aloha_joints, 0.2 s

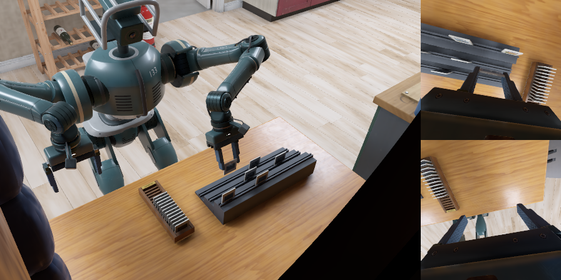R joints -19 127 33 105 -54 89 -148, 394 -326 1006, 0 0 -100, 0 -100 0, 110. L joints 118 31 -109 101 -86 75 -111, 511 112 925, 34 1 -94, 1 -100 0, 49. Torso joints 252. Base. Camera 1162 -457 1772, -60 45 -66, 58 82 3
[2.067, 0.543, -1.901, 1.771, -1.500, 1.302, -1.939, 0.45, -0.338, 2.215, 0.584, 1.834, -0.949, 1.559, -2.585, 1.00, 0.252, 0.000, 0.000, 0.000]

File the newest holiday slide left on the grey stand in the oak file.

[2.052, 0.412, -1.870, 1.790, -1.504, 1.306, -1.786, 0.40, -0.338, 2.214, 0.584, 1.834, -0.949, 1.558, -2.585, 1.00, 0.252, 0.000, 0.000, 0.000]
